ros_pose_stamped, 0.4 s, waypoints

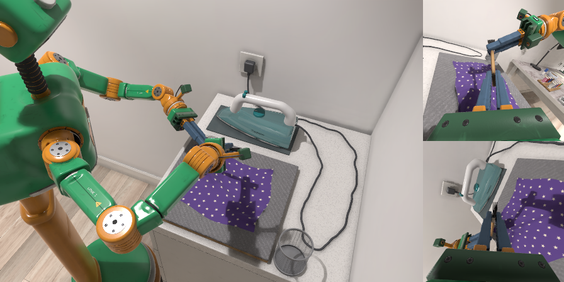R 468 -186 158, 57 54 -63, -21 -64 -74, 9. L 423 -120 127, 26 -95 -17, -82 -31 48, 8. Camera 199 -732 853, 25 63 -74, 93 -37 0
right_pose: {position: {x: 0.4679, y: -0.1865, z: 0.1577}, orientation: {x: -0.876, y: 0.215, z: -0.234, w: 0.363}}
right_gripper: {position: 0.0089}
left_pose: {position: {x: 0.4230, y: -0.1201, z: 0.1274}, orientation: {x: 0.707, y: -0.294, z: 0.397, w: 0.507}}
left_gripper: {position: 0.0079}

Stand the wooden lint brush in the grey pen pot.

right_pose: {position: {x: 0.4683, y: -0.1868, z: 0.1572}, orientation: {x: -0.876, y: 0.215, z: -0.234, w: 0.363}}
right_gripper: {position: 0.0000}
left_pose: {position: {x: 0.4233, y: -0.1199, z: 0.1278}, orientation: {x: 0.706, y: -0.293, z: 0.397, w: 0.507}}
left_gripper: {position: 0.0059}
